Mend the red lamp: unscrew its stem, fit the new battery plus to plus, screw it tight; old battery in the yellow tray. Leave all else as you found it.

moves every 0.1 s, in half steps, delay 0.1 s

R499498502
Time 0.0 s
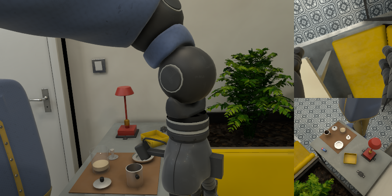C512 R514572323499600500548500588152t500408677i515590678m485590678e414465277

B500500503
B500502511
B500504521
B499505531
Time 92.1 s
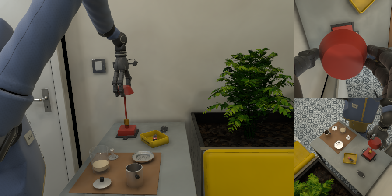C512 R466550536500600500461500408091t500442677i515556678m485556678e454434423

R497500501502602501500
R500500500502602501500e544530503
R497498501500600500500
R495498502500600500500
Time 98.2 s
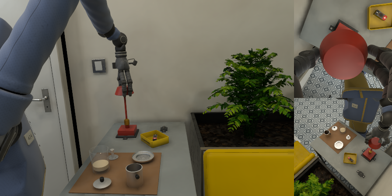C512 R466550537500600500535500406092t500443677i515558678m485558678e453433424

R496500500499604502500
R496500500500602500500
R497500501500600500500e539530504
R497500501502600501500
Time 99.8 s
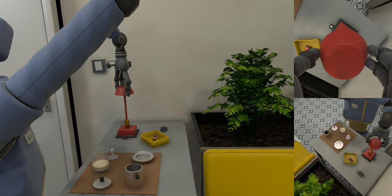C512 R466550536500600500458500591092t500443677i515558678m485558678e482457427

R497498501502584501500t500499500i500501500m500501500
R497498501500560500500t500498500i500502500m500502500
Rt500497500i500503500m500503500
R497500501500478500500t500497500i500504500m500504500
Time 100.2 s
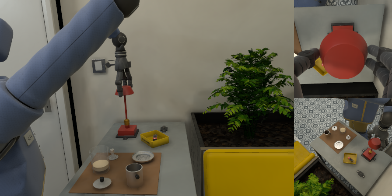C512 R466550536500600500523500597096t500441677i515559678m485559678e482457427

R496498500500438500500t500492500i500507500m500506500
R496498500500414500500i500505500e482478496
R497498501501406498500t500496500
R497498503501402498500
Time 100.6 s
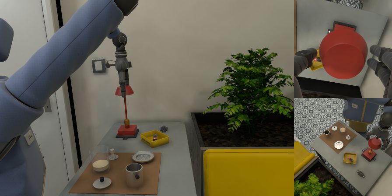C512 R466550536500600500486500599108t500434677i515565678m485564678e480455426

R497498501498400499500e474476497
R497498501498400499500
R497498501500402500500e472474496
R497498501500402500500
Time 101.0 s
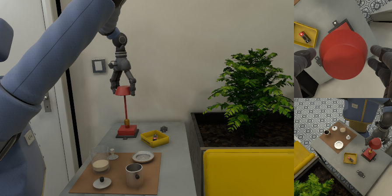C512 R466550537500600500422500562109t500433677i515565678m485565678e474449425

R497498501501400498500
R497498501501402498500e469474497
R497498501501402498500
R496498500500400500500
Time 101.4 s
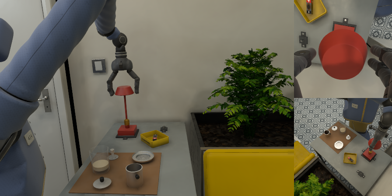C512 R466550537500600500400500492109t500433677i515565678m485565678e467443424

R496498500498400499500e463474501
R497498501499398497500
R497498503501396498500e458474499
R497498501500396500500
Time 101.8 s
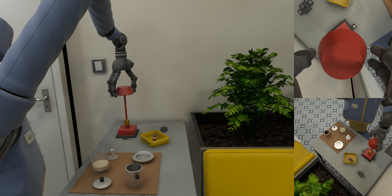C512 R466550537500600499434500425109t500433677i515565678m485565678e458437424

R498498499500396500500
R497498501500396500500e458476504
R496498500501398498500
R495498502501398498500
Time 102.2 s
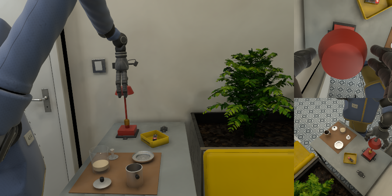C512 R466550536500600499508499400109t500433677i515565678m485565678e448431425

R497498501500396500500
R497498501500394500500e450480509
R497498501500392500500
R496496500501392498500
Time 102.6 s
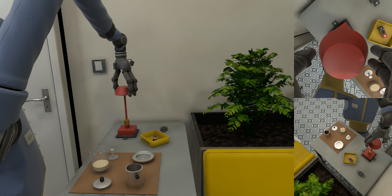C512 R466550537500600500577500436109t500433677i515565678m485565678e437426426

R497498501501396498500
R497498501500408500500e473494509
R497498501500426500500t500508500i500495500m500494500
R500498500500460500500t500513500i500489500m500488500e499500502
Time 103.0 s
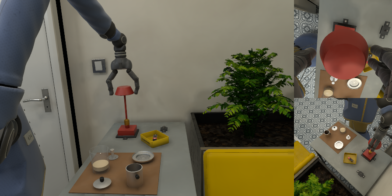C512 R466550537500600500600500509109t500433677i515565678m485565678e427423429

R498498499500488500500i500489500m500488500
Rt500498500i500501500m500501500
R496498500500500500500t500505500i500497500m500495500
Rt500516499i500489500m500488500
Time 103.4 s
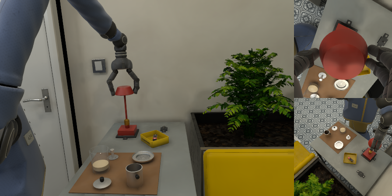C512 R466550537500600500596500527096t500441677i515559678m485559678e427423429

Rt500524498i500482499m500481499
R497498501500512500500t500521498m500481499e523508496
R497498501500544500500t500525497i500478498m500476498
R500498500500574500500i500478498m500476498
